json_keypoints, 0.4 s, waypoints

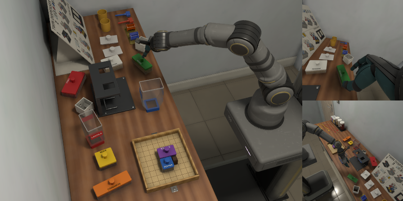R 425 -402 1023, 38 -22 -90, -49 -87 0, 23, tips 13 15 104, 13 64 105, 6 37 62. Base. Camera 696 618 1962, -18 -62 -77, -96 28 -1
{"arm": {"points": [379.5, -376.2, 1130.8, 435.5, -383.6, 1022.8, 414.3, -421.1, 1023.0], "thumb": [13.0, 14.6, 104.2], "index": [13.0, 63.7, 105.4], "middle": [5.7, 36.7, 61.7]}, "base": [0.0, 0.0, 0.000]}

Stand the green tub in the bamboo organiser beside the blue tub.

{"arm": {"points": [372.7, -453.2, 1072.3, 428.5, -463.5, 964.4, 405.2, -500.0, 964.5], "thumb": [13.1, 14.3, 104.2], "index": [13.1, 63.8, 105.4], "middle": [5.7, 36.7, 61.8]}, "base": [-0.1, 0.0, 0.000]}
